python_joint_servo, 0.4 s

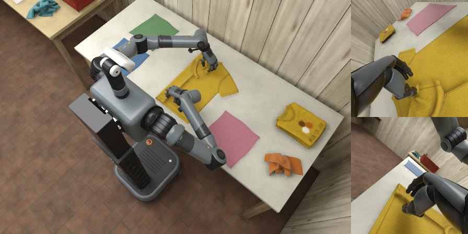R joints 14 61 -45 143 71 -48 -27, 325 -17 877, 0 25 -97, -1 97 25, 32, tips 17 23 124, 26 71 125, 6 71 125, -15 71 121. L joints 70 23 -62 63 91 -67 -43, 638 -34 882, 0 13 -99, -2 99 13, 31, tips 17 -23 124, 26 -71 125, 6 -71 124, -15 -71 121. Torso joints 647. Base. Camera -203 -606 2230, 30 32 -90, 67 -74 -4
right.servo_j([0.245, 1.065, -0.792, 2.504, 1.240, -0.844, -0.475])
right.gripper.move(0.032)
right.move_thumb(0.017, 0.023, 0.124)
right.move_index(0.026, 0.071, 0.125)
right.move_middle(0.006, 0.071, 0.125)
right.move_ring(-0.015, 0.071, 0.121)
left.servo_j([1.227, 0.408, -1.085, 1.100, 1.594, -1.167, -0.757])
left.gripper.move(0.031)
left.move_thumb(0.017, -0.023, 0.124)
left.move_index(0.026, -0.071, 0.125)
left.move_middle(0.006, -0.071, 0.124)
left.move_ring(-0.015, -0.071, 0.121)
torso.move(0.647)
base.move(0.000, 0.000, 0.000)

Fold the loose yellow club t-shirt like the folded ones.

right.servo_j([0.124, 0.864, -0.607, 2.501, 1.183, -1.147, -0.493])
right.move_index(0.026, 0.070, 0.125)
right.move_middle(0.006, 0.072, 0.125)
right.move_ring(-0.014, 0.071, 0.121)
left.servo_j([1.202, 0.461, -1.062, 1.189, 1.606, -1.153, -0.734])
left.gripper.move(0.032)
left.move_middle(0.006, -0.071, 0.125)
